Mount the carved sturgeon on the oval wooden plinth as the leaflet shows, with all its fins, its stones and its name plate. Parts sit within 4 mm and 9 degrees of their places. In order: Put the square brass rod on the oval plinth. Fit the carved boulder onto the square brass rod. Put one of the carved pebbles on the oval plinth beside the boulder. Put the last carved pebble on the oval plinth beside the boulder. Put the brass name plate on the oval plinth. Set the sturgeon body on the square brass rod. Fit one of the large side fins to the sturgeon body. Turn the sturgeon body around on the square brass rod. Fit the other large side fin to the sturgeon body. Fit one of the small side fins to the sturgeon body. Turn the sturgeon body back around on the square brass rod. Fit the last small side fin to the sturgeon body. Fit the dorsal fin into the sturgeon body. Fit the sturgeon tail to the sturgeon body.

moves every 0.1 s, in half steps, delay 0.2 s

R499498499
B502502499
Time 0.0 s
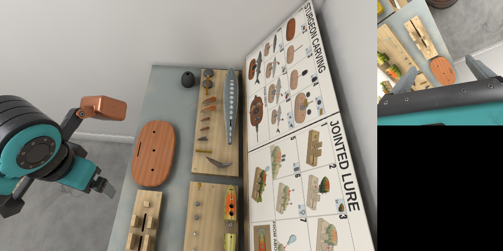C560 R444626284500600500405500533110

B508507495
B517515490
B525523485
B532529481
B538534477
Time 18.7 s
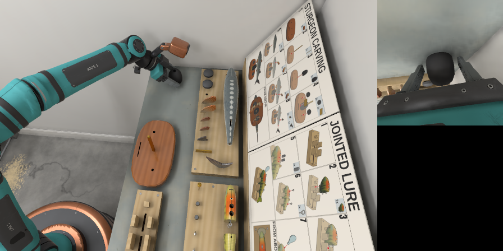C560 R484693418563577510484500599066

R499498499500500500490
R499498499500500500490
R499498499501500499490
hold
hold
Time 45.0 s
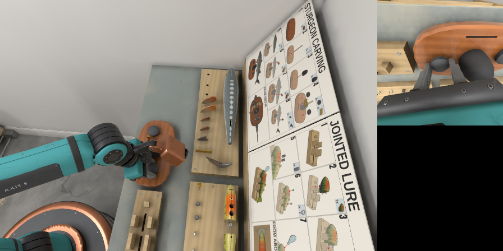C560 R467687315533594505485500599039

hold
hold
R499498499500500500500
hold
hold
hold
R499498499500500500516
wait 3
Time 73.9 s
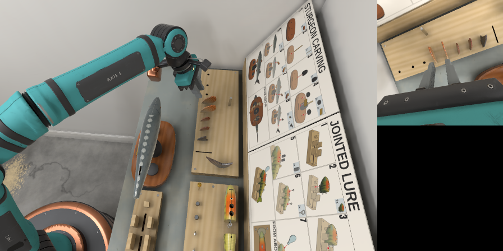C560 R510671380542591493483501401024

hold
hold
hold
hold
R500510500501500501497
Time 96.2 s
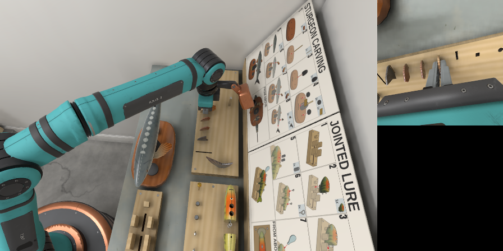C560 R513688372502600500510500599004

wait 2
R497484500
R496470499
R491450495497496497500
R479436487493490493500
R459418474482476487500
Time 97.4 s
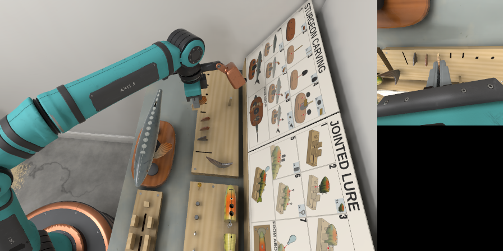C560 R501666364519597484486519597003

R396396436453442466500
R394402435451440464500
R394414432451440462500
R394430432451442459500
R396456431452444457500
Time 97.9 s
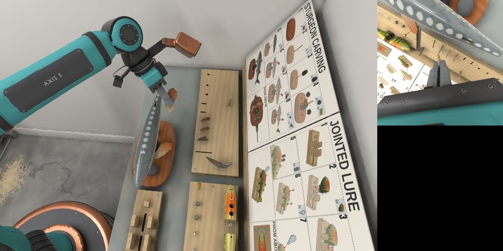C560 R482647352549582470460552576003

R397484432454446456500
R401518430456448456500
R407550433459450456500
R416578432462454455500
R427594435466456457500
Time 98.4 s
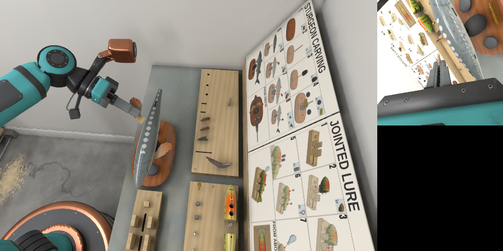C560 R461642337583550474460585536003

R447596439471462461500
R467588447474468466500
R492566461482478476500
R510542474488486487500
R513520485
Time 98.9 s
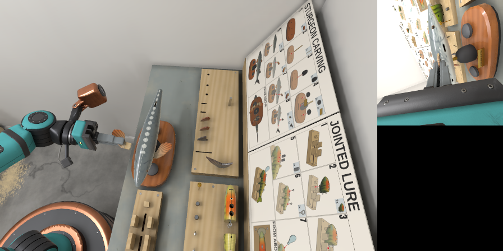C560 R449660325598518492482598506003

hold
hold
R500498497
hold
R499498499501498499500
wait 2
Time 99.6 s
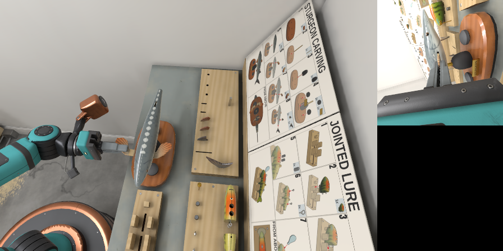C560 R451664323599514495486599502003

hold
R501498499
R505498497
R510498495
R511498497499500499500
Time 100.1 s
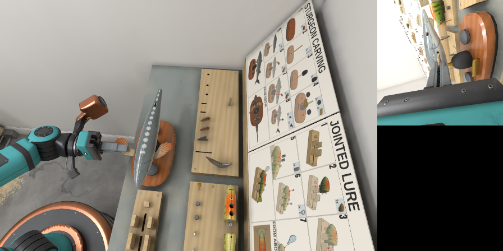C560 R451664323599514496486599502003

R511498497
R511498497
R512498495
R512498495
R512500495
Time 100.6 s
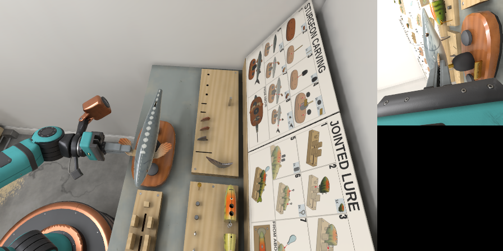C560 R454664322599513496487599501003

R513500498
R513500498
R510498498
R508498497
hold
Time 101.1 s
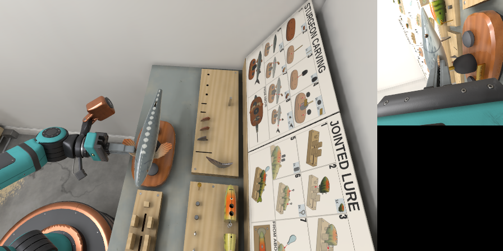C560 R457665322599513496487599501003

hold
hold
hold
hold
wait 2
R500498497
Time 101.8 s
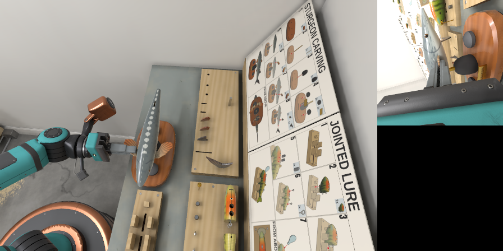C560 R458665322599513496487599501003

hold
hold
R499498499500500500521
hold
hold
hold
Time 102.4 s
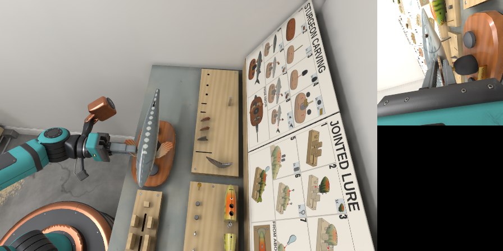C560 R458665321599513496487599501024

hold
hold
R487496499
R473494500
R459492501
R452488503501500501500
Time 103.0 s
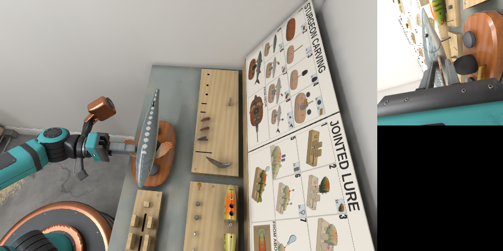C560 R456665322599513496487599501024

R451478507507506504500
R460464512516512509500
R494442522532524518500
R534424531547534529500
R572416540557542535500
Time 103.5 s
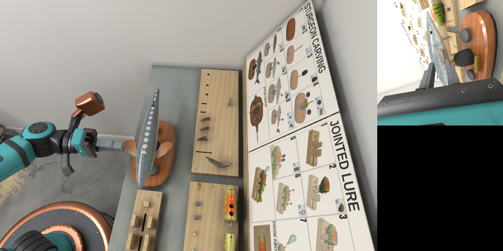C560 R448661323598517493484598507024

R595422547562546539500
R606444549563550540500
R611470553562552539500
R612498558560554541500
R611520562559554539500
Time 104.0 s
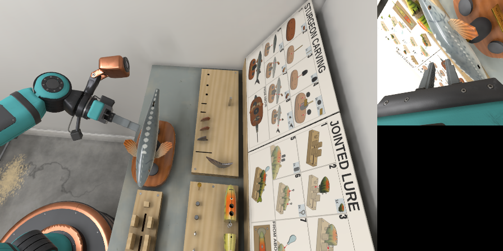C560 R467646333582552476469576557024

R611540565557554541500
R610556569556554542500
R610570569556554542500
R609578570553552542500
R603584568550550540500
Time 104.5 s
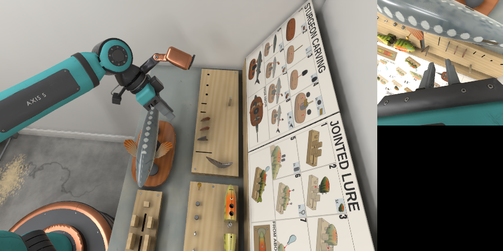C560 R487653346554581476479540589024

R594584563546544536500
R575582551537536528500
R557574538528528520500
R535562524518518513500
R521548513510510507500
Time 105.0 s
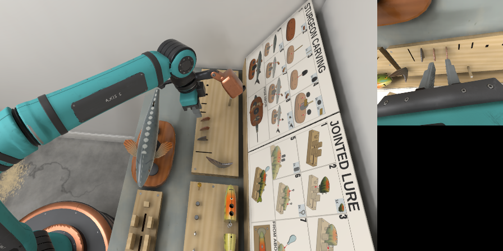C560 R507671359525597493505506600024

R509530505
hold
hold
hold
hold
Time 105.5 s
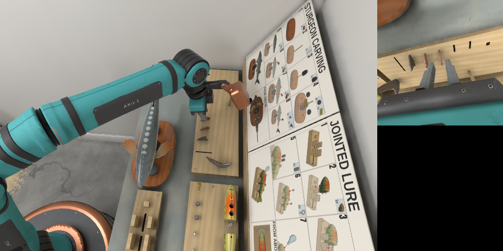C560 R511679362520598497511501599024

R497498500
hold
R496498502
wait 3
R499514499501500501496
R500530500501500501492
R501544499
R500544500
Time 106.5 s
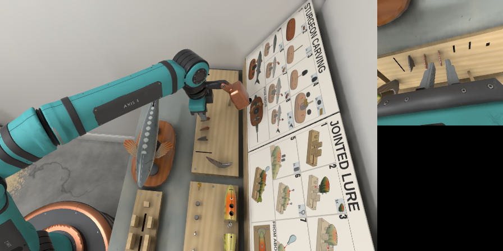C560 R511680362520598497511501599020

R499530499
R499514499
hold
R497498500500500500484
hold
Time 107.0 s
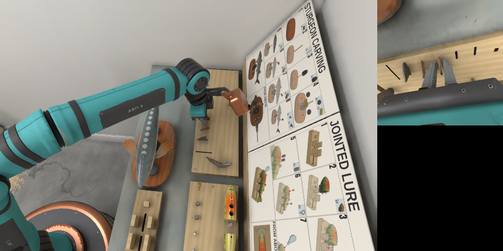C560 R512688362519598498511500599016

hold
hold
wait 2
R499484499
R499468499
R489444498496496496500
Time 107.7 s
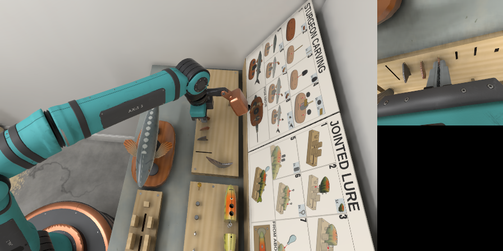C560 R512688362519598498511500599003

R477424496491488489500
R453404493480476480500
R431388490473466473500
R413376486466456466500
R403370488461452462500
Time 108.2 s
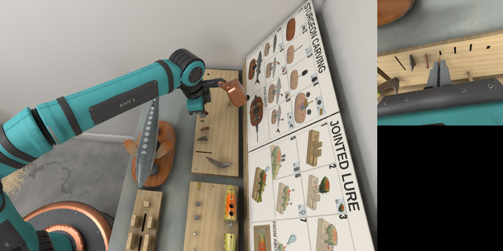C560 R509677361524597495505504600003

R397370489458448460500
R393374487455446457500
R390388488452442454500
R389404486451440453500
R392434486449440452500
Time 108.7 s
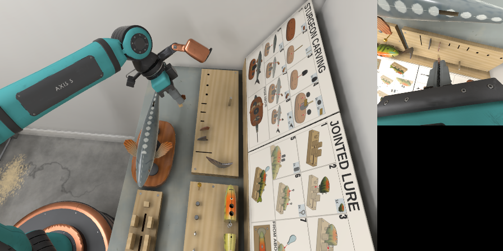C560 R490651359553583483476534591003

R394464486448440453500
R400504486446440452500
R406538485446440452500
R414574485445442451500
R423598484445444451500
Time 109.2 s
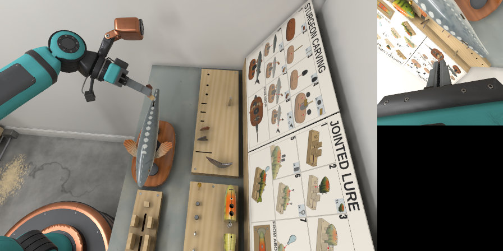C560 R468639356584552488462574556003

R442608483449448455500
R465602485454454461500
R492578488467466473500
R514550491481478485500
R517524493493490493500
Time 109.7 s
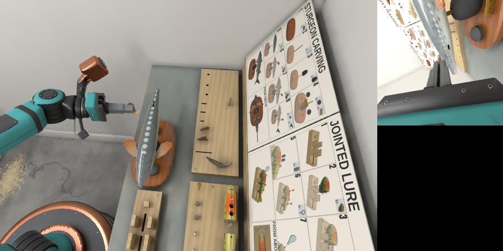C560 R454657353598519511480597511003

R510508495497496497500
R503500497
hold
hold
hold
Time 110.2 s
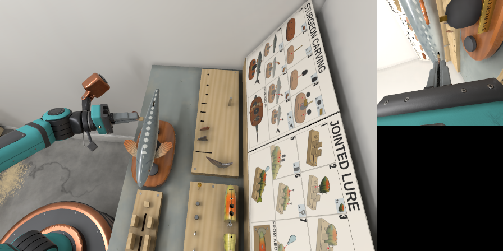C560 R456664352597514519486599501003

hold
R500496497
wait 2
R503498497
R507498498
R511500497
R513500498
R513498498
R513498498
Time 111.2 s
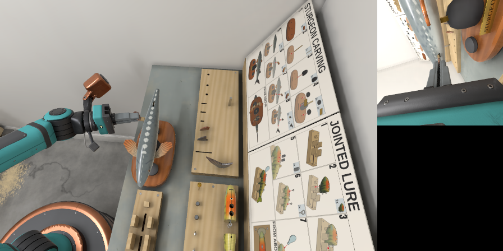C560 R457664352597514519486599501003

R514498496
R514498496
R514498496
R513498498
R510500498
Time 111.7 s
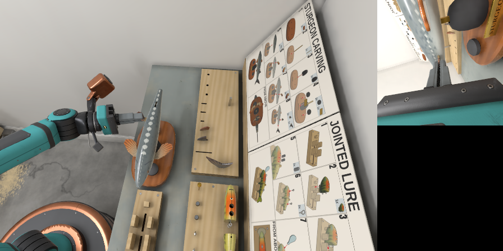C560 R460664351597514519486599501003

hold
hold
hold
R499498499500502500500
R500496497501504501500
R501496499501508501500
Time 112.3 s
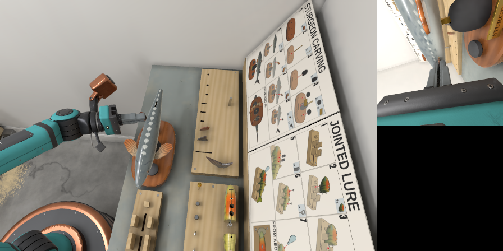C560 R462664351597514519486599501003

R504496498502510504500
R504498498500512503500
R507496498501512501500
R507496498500512500500
R510496498500512500500
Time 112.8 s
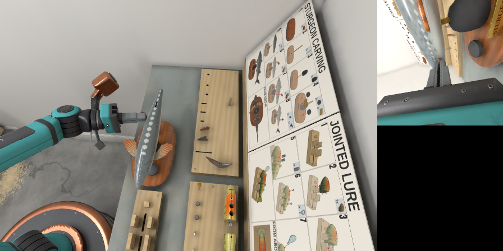C560 R463664351598515513484599502003

R508498500500510500500
R507498498
R504498498
hold
hold
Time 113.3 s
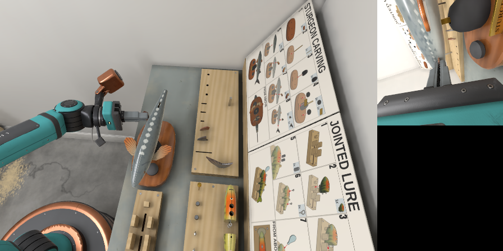C560 R464664351599515506484599503003

R500498497500500500521
hold
hold
hold
hold
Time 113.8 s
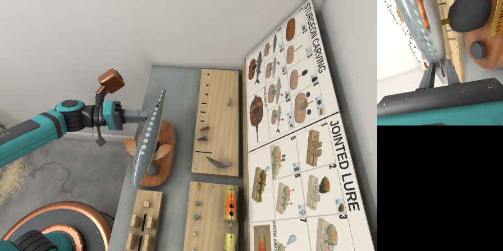C560 R464664351599515506484599503024

hold
R486494501
R470492503
R455488502500500503500
R450486498502502510508
R461482487503504530500
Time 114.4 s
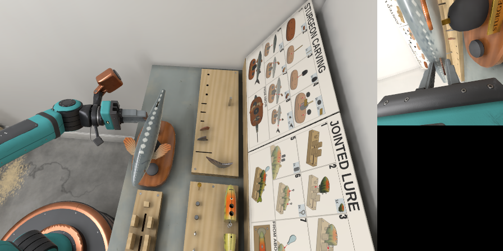C560 R461663352599516506484599503024

R479476476504508549508
R497472468505508566500
R511472464506508575508
R519470464504508579500
R522470461506508580507
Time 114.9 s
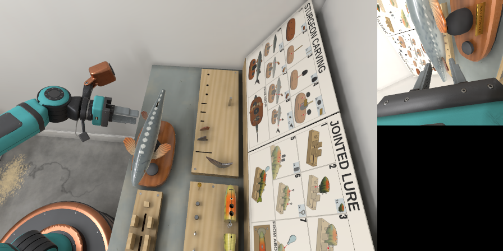C560 R457660348591542502458590506048

R523470462506508580500
R522470463507508579508
R522470463507508579500
R522472463506508580507
R522478463506508578500
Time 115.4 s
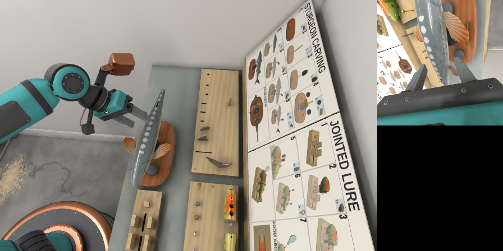C560 R462654339549587499414549513063

R521486465504508573500
R515500471502508558500
R509510478501506541500
R504512487
R498508493499502510503
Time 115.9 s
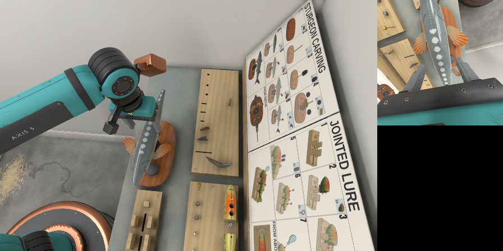C560 R467651333507600501402507518070

hold
hold
hold
hold
hold
hold
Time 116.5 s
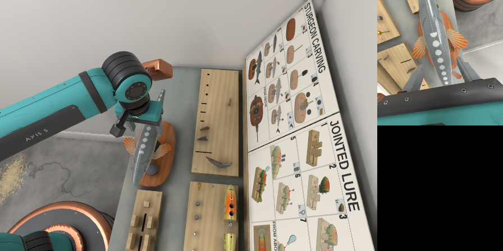C560 R467653332500600500402500519073

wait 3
R497498500
hold
hold
R496512499500500500497
R496528499500500500494
R496546499
R497554500
R497552500500498500500
R497544500
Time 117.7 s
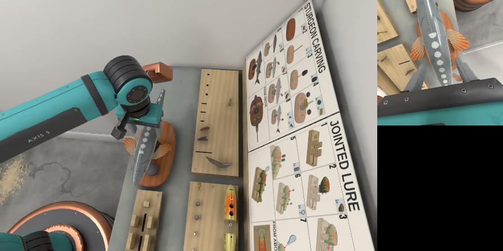C560 R467657332500600500402500519067

R497528500
hold
hold
R499498499500500500460
R499498499500500500460
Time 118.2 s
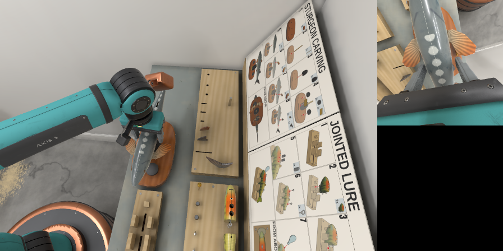C560 R467666332500600500402500519067

R499498499500500500460
R499498499500500500490
R497498500500500500490
R497498500500500500490
hold
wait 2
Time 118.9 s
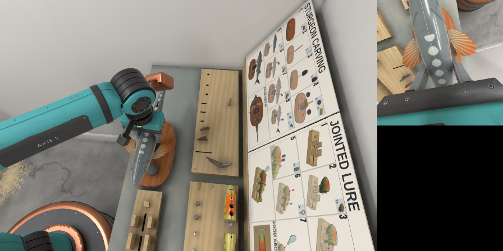C560 R467666332500600500402500519052

hold
R499484499
R499468499
R499452499
R496446499501502499500
R496448499501514499500
R497452500500532500500
R499466499500562500500
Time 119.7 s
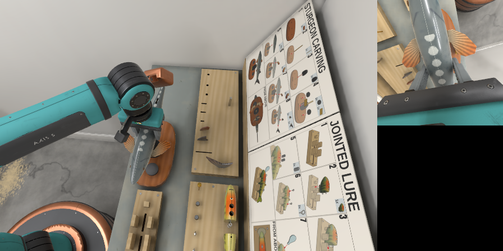C560 R467660332500600500402500519052

R500478500500590500500
R499488499500610500500
R497492497499620499500
R496494499499624499500
R497496500499624499500
